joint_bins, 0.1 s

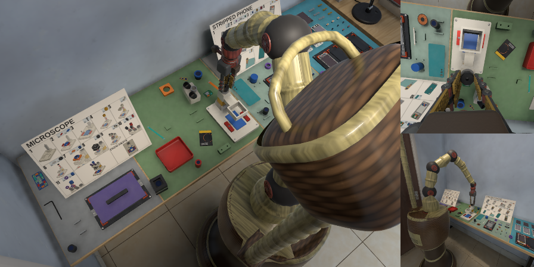R joints 32 14 31 95 0 39 150, 493 -286 976, 0 0 -100, 3 100 0, 32. Torso joints 277. Base. Camera 42 404 2092, 29 -35 -89, -73 -68 3

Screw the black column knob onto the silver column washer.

128 128 128 128 128 128 132 0 128 128 128 128
